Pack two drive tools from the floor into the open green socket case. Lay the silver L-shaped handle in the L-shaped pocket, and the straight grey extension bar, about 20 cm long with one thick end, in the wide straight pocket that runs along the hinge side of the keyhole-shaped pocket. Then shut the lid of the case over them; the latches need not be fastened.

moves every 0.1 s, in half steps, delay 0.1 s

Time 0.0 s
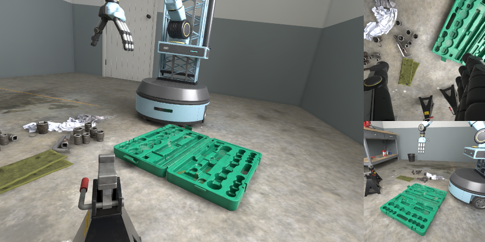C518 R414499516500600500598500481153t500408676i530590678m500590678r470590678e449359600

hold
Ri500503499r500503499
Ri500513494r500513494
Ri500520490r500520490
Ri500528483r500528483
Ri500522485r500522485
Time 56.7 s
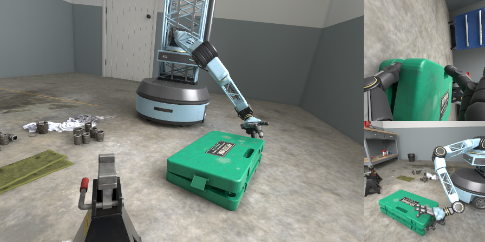C518 R621602513512540409473413459092t500441676i530625657m500556678r470624658e531497551

R515506526502500500500e490538506
R511504520e496520504
Rt500499500e500508502
Rt500496500
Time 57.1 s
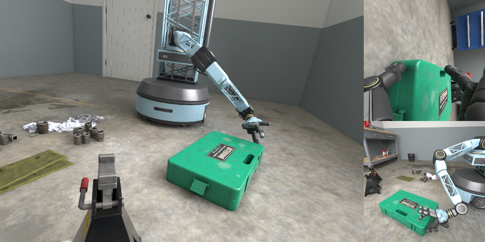C518 R625603518511541410474413457087t500446676i530625657m500556678r470624658e530504553

R500500500
hold
R504492508
R511478520e500500500
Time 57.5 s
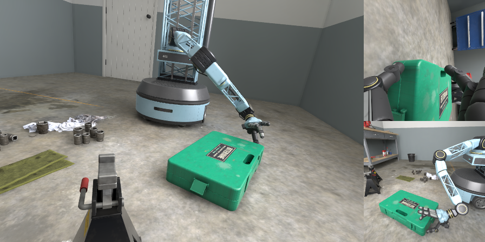C518 R625604518512541410474414457090t500443676i530625657m500556678r470624658e530504553

R515448524e494488494
R511414518e490462486
R508388508e487436480
R506382506e485430480
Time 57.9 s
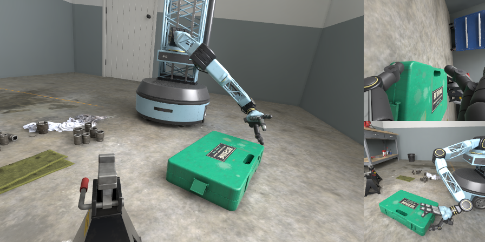C518 R627591522512541410474414457090t500442676i530625657m500556678r470624658e529501551

R504400506e487440484
R504424506e494454490
R502456502e500474496
R500480500
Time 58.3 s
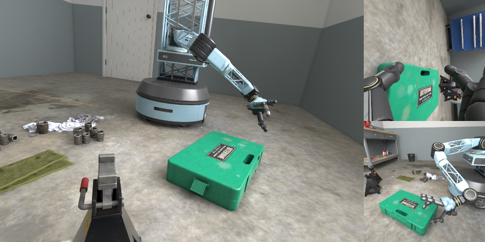C518 R628574524512542410474414457090t500442676i530625657m500556678r470624658e526488548

R500496500
hold
hold
hold
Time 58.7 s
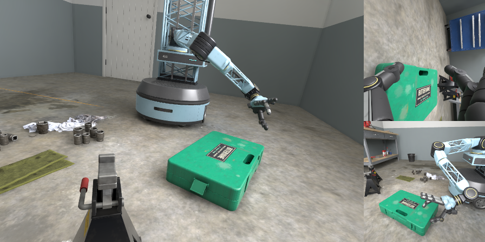C518 R628571523512541410474414457090t500442676i530625657m500556678r470624658e526487548

hold
hold
hold
hold
